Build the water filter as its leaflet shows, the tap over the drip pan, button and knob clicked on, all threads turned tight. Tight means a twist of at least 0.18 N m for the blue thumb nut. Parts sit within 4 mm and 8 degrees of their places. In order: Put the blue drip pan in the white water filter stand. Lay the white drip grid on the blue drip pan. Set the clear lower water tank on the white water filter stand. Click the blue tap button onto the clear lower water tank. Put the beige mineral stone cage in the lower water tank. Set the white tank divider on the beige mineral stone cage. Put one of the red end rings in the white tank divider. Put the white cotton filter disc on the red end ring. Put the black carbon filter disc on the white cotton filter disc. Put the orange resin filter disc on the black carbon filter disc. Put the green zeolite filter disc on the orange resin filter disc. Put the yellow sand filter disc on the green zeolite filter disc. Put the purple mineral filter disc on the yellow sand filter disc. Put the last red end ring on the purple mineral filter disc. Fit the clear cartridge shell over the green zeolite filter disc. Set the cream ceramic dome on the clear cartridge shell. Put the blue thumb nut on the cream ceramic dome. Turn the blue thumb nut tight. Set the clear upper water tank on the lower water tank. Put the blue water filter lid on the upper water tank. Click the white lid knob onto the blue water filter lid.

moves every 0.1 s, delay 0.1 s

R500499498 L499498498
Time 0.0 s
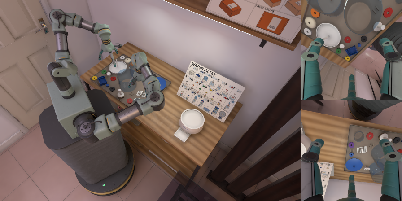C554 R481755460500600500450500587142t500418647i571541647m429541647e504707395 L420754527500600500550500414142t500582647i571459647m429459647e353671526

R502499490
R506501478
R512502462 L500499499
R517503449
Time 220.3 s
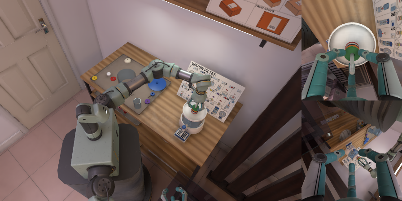C554 R523745292491564576493423564040t500472647i524514647m476514647e476730207 L570763425500600500549500587038t500528646i523487646m477487647e505709455

L498497501
L498484501t500499500
L498467501
L496448502
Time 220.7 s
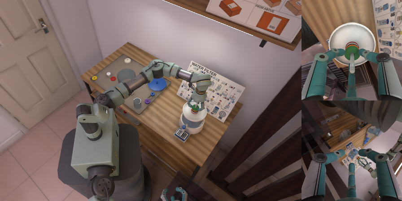C554 R523745292491564576493423564040t500472647i524514647m476514647e476730207 L570761426500600500549500587040t500528647i524486646m476486647e505709455

L490441505
L473454515500499500500
L455474525500498500500
L441496534500497500500
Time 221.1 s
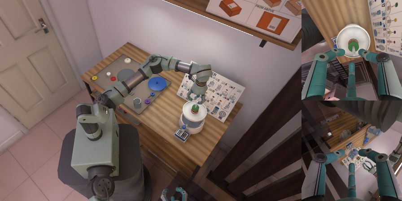C554 R524745292491564576493423564040t500472647i524514647m476514647e476730207 L565745428500600500549500587040t500528647i524486646m476486647e503698455

L437507537500497500500
L436513537500497500500
L437515535500497501500
L436515535500496501500
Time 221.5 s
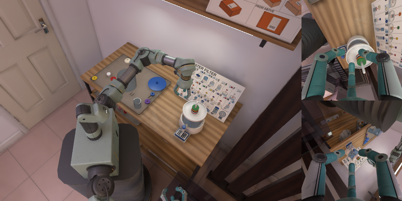C554 R523745292491564576493423564040t500472647i524514647m476514647e476730207 L545747439501600500546500589040t500528647i524486646m476486647e486700471

L436515535
L436515535500496501500
L436515535500497501500
L437515535500497500500
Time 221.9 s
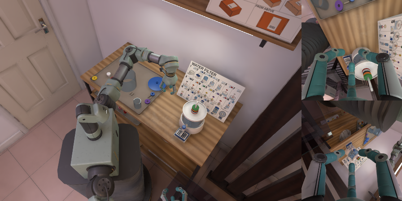C554 R523745292491564576493423564040t500472647i524514647m476514647e476730207 L524752451500600500542500591040t500528647i524486646m476486647e466706484

L437514535500497500500
L437515535500497501500
L437514535500497501500
L437515535500497501500
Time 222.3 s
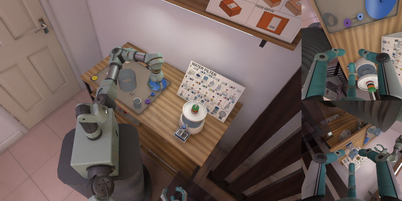C554 R523745292491564576493423564040t500472647i524514647m476514647e476730207 L503757462501600500539500592040t500528647i524486646m476486647e444714491

L437514534500497500500
L437515534500497500500
L437515534500497500500
L436515534500497501500e431515483
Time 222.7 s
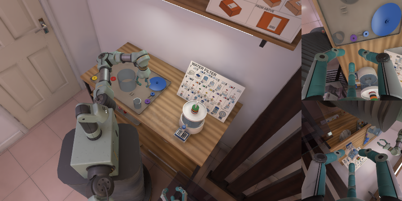C554 R523745292491564576493423564040t500472647i524514647m476514647e476730207 L483763474501600499535500594040t500528647i524486646m476486647e420725491

L436514534501496501500e430507478
L436514535e435502475
L437513535501497501500e438503472
L437514535501497500500
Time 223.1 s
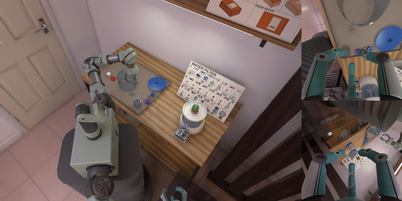C554 R523745292491564576493423564040t500472647i524514647m476514647e476729207 L462768485501600500532500595040t500528647i524486646m476486647e397730484

L437513535501496500500
L437515534
L437515534500497501500e459501469
L437515534500497500500e467502472
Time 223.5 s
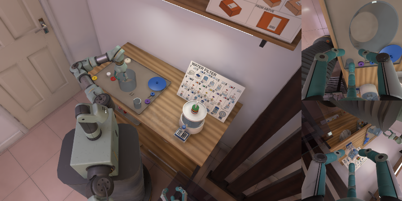C554 R523745292491564576493423564040t500472647i524514647m476514647e476730207 L441773497501600500528500596040t500528647i524486646m476486647e379730473

L437516535500496500500e473502475
L437517535e476501477
L437518534501497501500e481501481
L438520534501497501500e485502484
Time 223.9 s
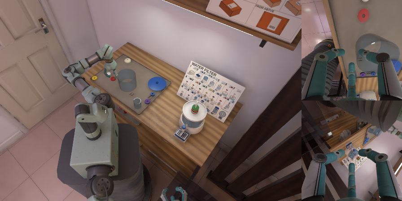C554 R523745292491564576493423564040t500472647i524514647m476514647e476730207 L420779508501600499525501597040t500528647i524486646m476486647e368731464

L438520534501496501500e489504487
L438520534e494505492
L438521533501497500500
L438521533501497500500
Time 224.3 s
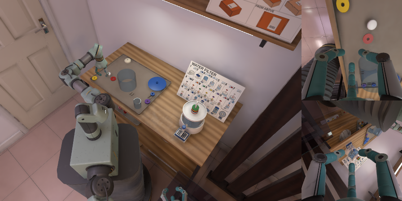C554 R523745292491564576493423564040t500472647i524514647m476514647e476730207 L400785520500600499521501598040t500528647i524486646m476486647e365732460

L439522533501497500500
L441522533501497500500
L446524530501497500500
L461526522
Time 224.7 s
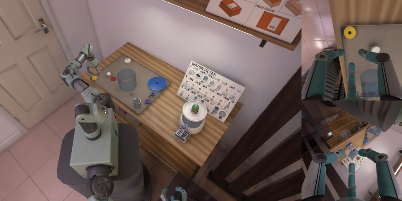C554 R523745292491564576493423564040t500472647i524514647m476514647e476730207 L379793530501600499518500598040t500528647i524486646m476486647e366733461

L477528513e513517510
L491520506e508515505
L497511502500500501500
hold
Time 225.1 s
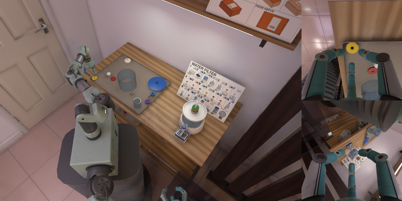C554 R523745293491564576493424564040t500472647i524514647m476514647e476730207 L371802535501600500517500599040t500528647i524486646m476486647e371737465

hold
hold
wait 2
L500498499
L500498498
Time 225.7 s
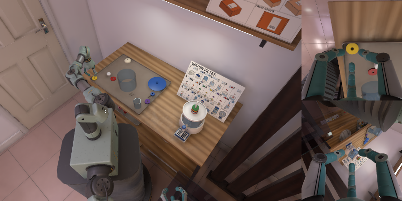C554 R523745292491564576493424564040t500472647i524514647m476514647e476730207 L371802535500600500517500599040t500528647i524486646m476486647e371738466

hold
L500499498
L500499499
hold
hold
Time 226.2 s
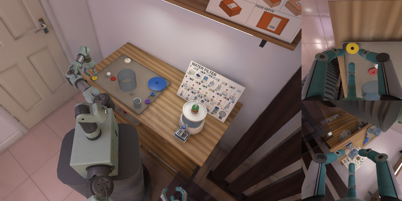C554 R523745292491564576493424564040t500472647i524514647m476514647e476730207 L372802535500600500517500599040t500528647i524486646m476486647e371738465

L501510500t500499500i499501500m501501500
L502521501
L502526501500499500500
L502523501
L500518500
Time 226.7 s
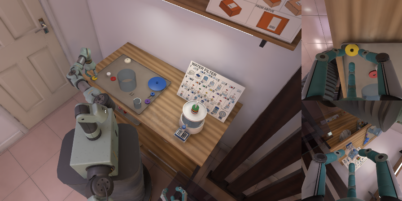C554 R523745292491564576493424564040t500472647i524514647m476514647e476730207 L372807535500600500516500599038t500527647i524487646m476487647e372741466

L500514499
L499508499
hold
hold
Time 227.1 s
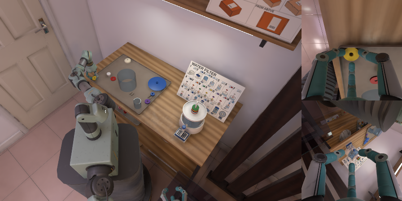C554 R523745292491564576493424564040t500472647i524514647m476514647e476730207 L372813535500600500516500599038t500527647i523487646m477487647e374744466

hold
Lt500494500i496502501m505502500
Li496502500
Lt500494500i496502500m505502500
Lt500494500i495503500m505503500
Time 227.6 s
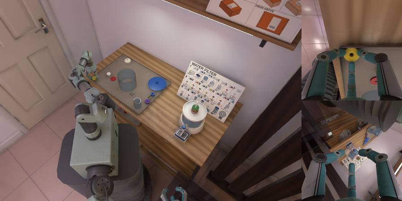C554 R523745292491564576493424564040t500472647i524514647m476514647e476730207 L372813535500600500516500599032t500523647i522487647m479488647e374744466

Lt500494500i499501500m504503500
Lt500499499m501501499
Lt500495497i493504497m506504497
Lt500491495i488507494m511507494
Lt500487494i484509492m515509492
